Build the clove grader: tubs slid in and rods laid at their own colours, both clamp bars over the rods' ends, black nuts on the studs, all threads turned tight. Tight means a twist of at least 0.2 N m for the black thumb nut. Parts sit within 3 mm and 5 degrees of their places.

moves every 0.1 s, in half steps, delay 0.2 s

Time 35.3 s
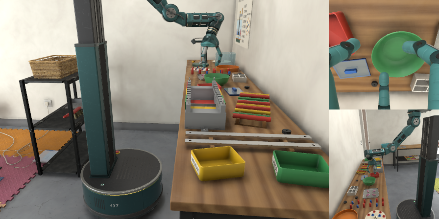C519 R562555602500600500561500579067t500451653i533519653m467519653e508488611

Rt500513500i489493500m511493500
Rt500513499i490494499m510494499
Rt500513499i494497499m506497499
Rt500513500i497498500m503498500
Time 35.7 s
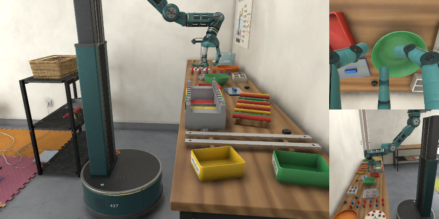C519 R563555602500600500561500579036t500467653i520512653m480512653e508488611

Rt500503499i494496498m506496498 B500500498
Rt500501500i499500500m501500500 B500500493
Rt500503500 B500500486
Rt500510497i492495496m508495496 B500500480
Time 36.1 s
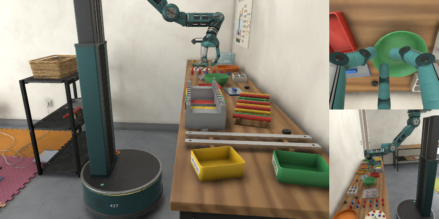C519 R563555601500600500562500579022t500476652i515509652m485509652e508488610

R499500498t500501500i501501500m499501500 B500500474
Rt500500501i502501501m498501501 B500500468
B500500463
B500500458
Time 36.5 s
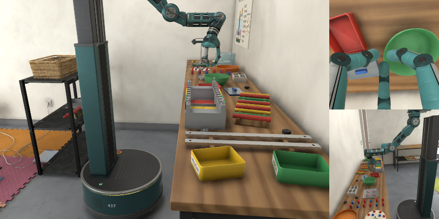C519 R562555591500600500567500574019t500480652i514508651m486508651e508488604

B500500452
R499500498 B500500447
B500500442
B500500439
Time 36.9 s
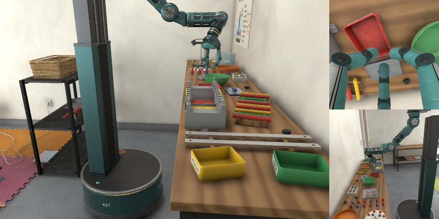C519 R557556569500600500579500562022t500481653i516509652m484509652e507488593

B500500434
B500500431
B500500427
B500500424
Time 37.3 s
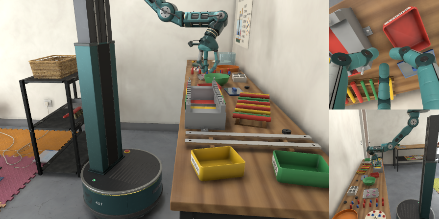C519 R547556544500600500589500545022t500481653i516509652m484509652e503488578

R499498499 B500500421
B500500419
B500500417
B500500415
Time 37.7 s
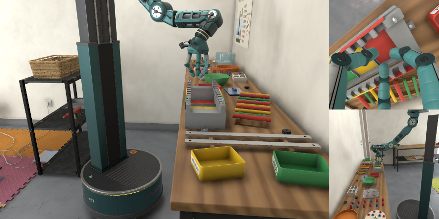C519 R528555517500600500597500523022t500481653i516509652m484509652e494489561

B500500414
B500500413
B500500413
B500500413
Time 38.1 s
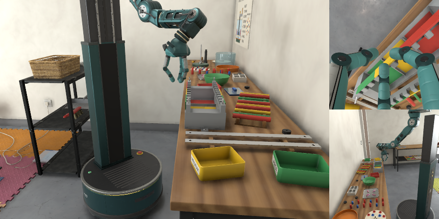C519 R506555497500600500600500500022t500481653i516509652m484509652e480489546

B500500414
B500500416
B500500418
B500500419
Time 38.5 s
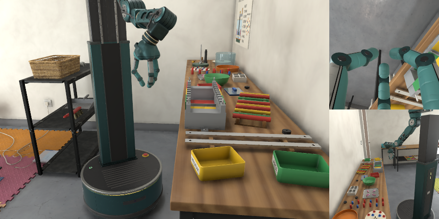C519 R475555481500600500597500475022t500481653i516509652m484509652e462489535

B500500421
B500500424
B500500427
B500500432
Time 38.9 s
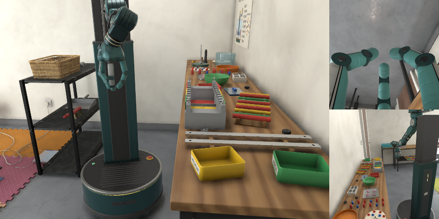C519 R440555473500600500587500450022t500481653i516509652m484509652e444489529

B500500435
B500500439
R502500499 B500500444
B500500449
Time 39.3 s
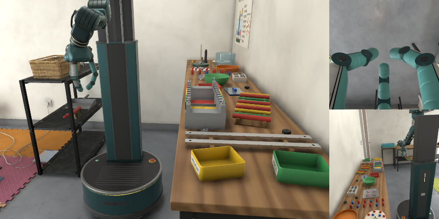C519 R417555473500600500577500436022t500481653i516509652m484509652e429489527

B500500454
B500500460
B500500465
R503500501 B500500470
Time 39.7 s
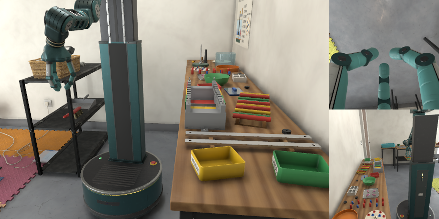C519 R397555476500600500566500425022t500481653i516509652m484509652e417488528

B500500476
B500500482
R502500499 B500500488
hold
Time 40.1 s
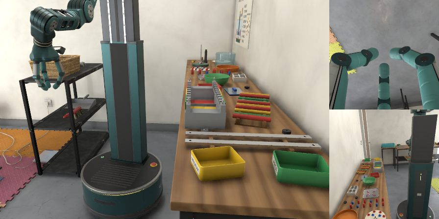C519 R389555478500600500561500421022t500481653i516509652m484509652e412489529

B502500501
B507500507
B515500514
B522500520
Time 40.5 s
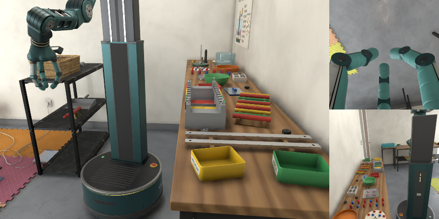C519 R389555477500600500562500421022t500481653i516509652m484509652e411488528

B528501526
B535501532
R503502496 B541501536
B546502541
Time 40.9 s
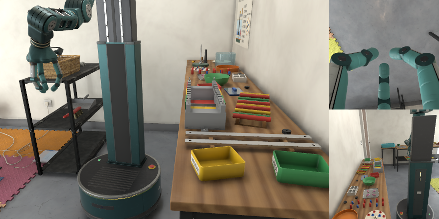C519 R395555464500600500567500426022t500481653i516509652m484509652e414489515

B551502547
B556503550
B561503553
B565503557
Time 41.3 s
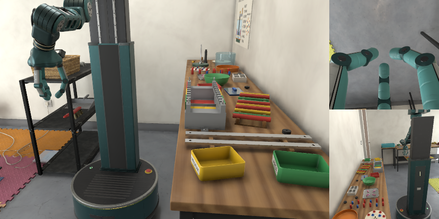C519 R413555436500600500578500437022t500481653i516509652m484509652e421488493

B568504559
B569504563
B571504563
B572504563
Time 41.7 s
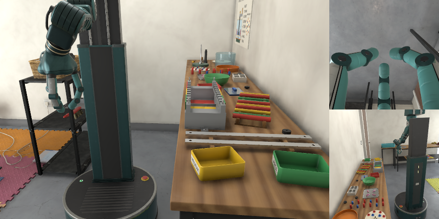C519 R438556407500600500588500452022t500481653i516509652m484509652e436488466

B573505565
B574505566
B572505563
B570504560
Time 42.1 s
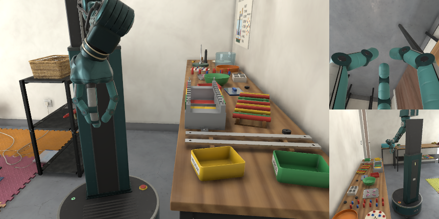C519 R466555385500600500595500468022t500481653i516509652m484509652e457488439

B569504559
B566504558
B562504556
B558504551
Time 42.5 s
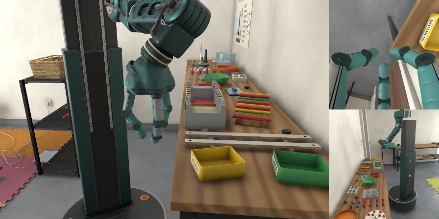C519 R504556365500600500599500488022t500481653i516509652m484509652e481488418

B554503545
B549503540
B543502537
B537502532
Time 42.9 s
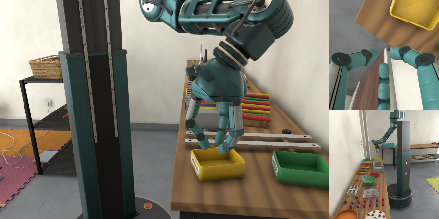C519 R530556356500600500600500501022t500481653i516509652m484509652e503488405

B531502526
B524501520
B517501512
R495498502 B511501508
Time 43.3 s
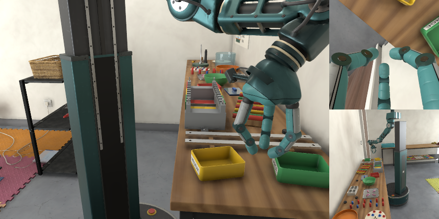C519 R549556352500600500599500510022t500481653i516510652m484509652e517488399

hold
hold
hold
R500498500
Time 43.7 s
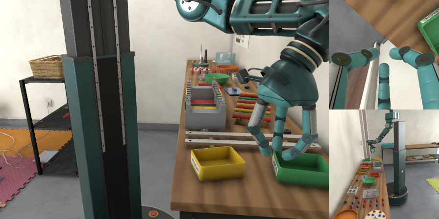C519 R550556351500600500599500511022t500481653i516510652m484509652e519489397

hold
hold
hold
hold
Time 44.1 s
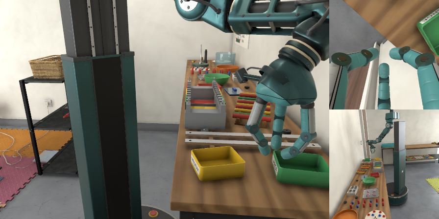C519 R551556352500600500599500511022t500481653i516510652m484509652e519488397

hold
R504502506500488500500
R509504513500476500500
R515506523497462501500
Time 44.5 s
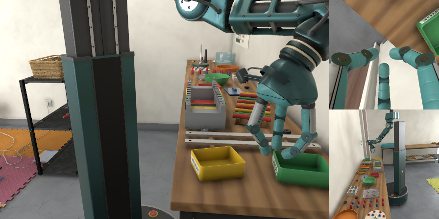C519 R551556352500600500599500515022t500481653i516510652m484509652e519489398

R519508530497450501500
R521510533497444501500
R520510535498440499500
R520510535498440499500
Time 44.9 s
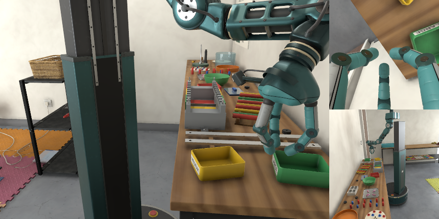C519 R555557358500600498588501547022t500481653i516510652m484509652e517495406

R521512533496440498500
R522512531496442498500
R523510534498442499500
R523512534498440499500
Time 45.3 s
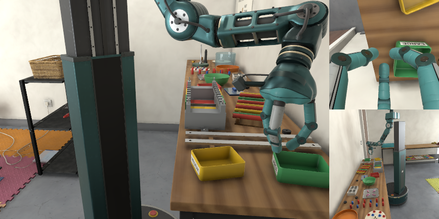C519 R560560366502600497555502584022t500481653i516510652m484510652e512501415

R521516533499440497500
R520518535499440497500
R521520533497442496500
R520524532497444496500
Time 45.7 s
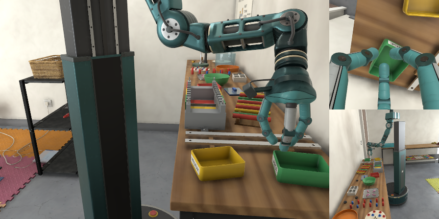C519 R564563373503600497518502598022t500481653i516510652m484510652e506505421

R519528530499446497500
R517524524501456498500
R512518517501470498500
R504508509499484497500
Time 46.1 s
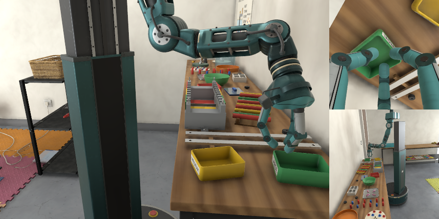C519 R568568379506600498480503598022t500481653i516510652m484510652e501508425

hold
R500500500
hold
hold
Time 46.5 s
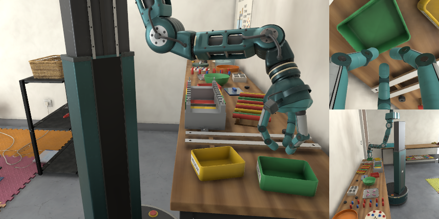C519 R569569380507600498472504596022t500481653i516510652m484510652e500508426

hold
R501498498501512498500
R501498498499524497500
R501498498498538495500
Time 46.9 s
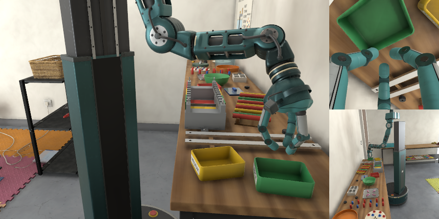C519 R569569380507600498476504597022t500481653i516510652m484510652e500508426

R502498496498548495500
R504498496499556493500
R504498496499558493500
R502498496502558492500
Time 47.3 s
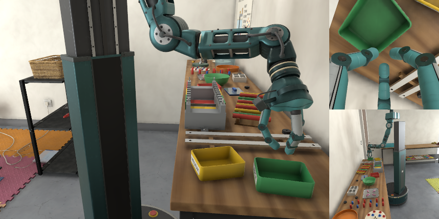C519 R570568379511599494510505599022t500481653i516510652m484510652e504507425

R504496496503558490500
R504496496503558490500
R504496496503558490500
R503496495504558491500
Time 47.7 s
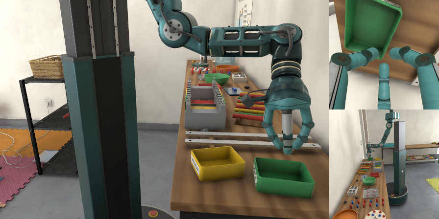C519 R570568378514598490551502586022t500481653i516510652m484510652e510504423

R503496495504556491500
R504496496506558492500
R504496496509558491500
R503496495510558494500
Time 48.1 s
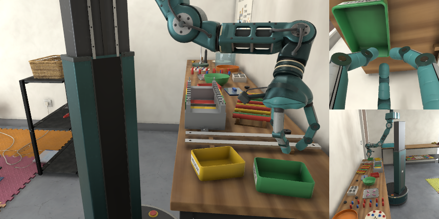C519 R571567377516598486585493552022t500481653i516510652m484510652e516500420

R503496495510558494500
R504496496510558494500
R503496495510558494500
R504496493510556494500
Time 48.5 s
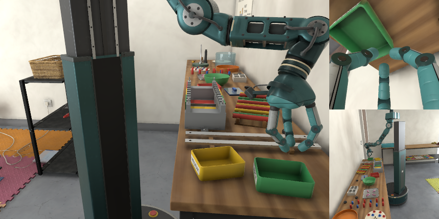C519 R572566376515598487598487516022t500481653i516510652m484510652e522495415

R504496493508556493500
R503496495508558493500
R503496495510558494500
R504496496510558494500
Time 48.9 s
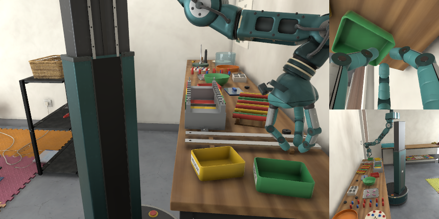C519 R573566375514598486595482473022t500481653i516510652m484510652e525491409

R504498493508558493500
R504498493508556493500
R503498495508556493500
R504500496508558493500
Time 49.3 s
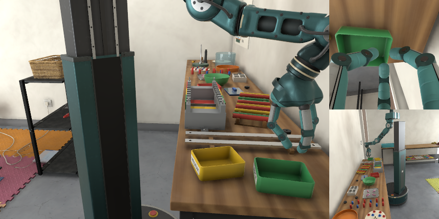C519 R574565374513598487570481431022t500481653i516510652m484510652e525488404

R503504495508558493500
R503504495508558493500
R503504495508558493500
R503502495508558493500
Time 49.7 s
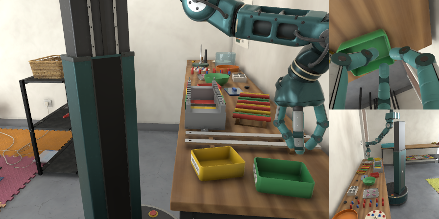C519 R574566373513598487533484407022t500481653i516510652m484510652e522489402

R503502495508558493500
R503502495506558492500
R503504495506558492500
R503504495507558495500
